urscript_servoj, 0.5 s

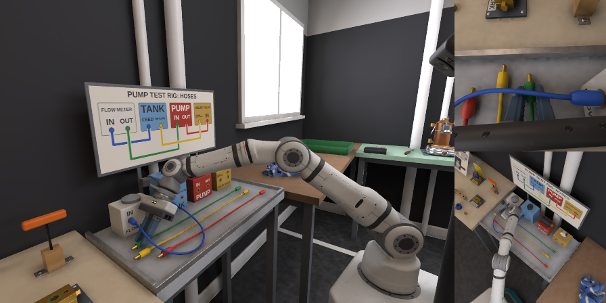R joints -40 47 58 43 62 -81, 543 587 18, -18 65 -74, 97 25 -1, 15. Torso joints 229. Camera -46 781 391, 73 -66 -20, -67 -74 -2
servoj([-0.7039, 0.8177, 1.0187, 0.7583, 1.0810, -1.4150])
rq_move(220)
set_torso([0.229])

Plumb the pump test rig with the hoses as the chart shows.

servoj([-0.6332, 0.6610, 1.2513, 0.7845, 0.9790, -1.4233])
rq_move(254)
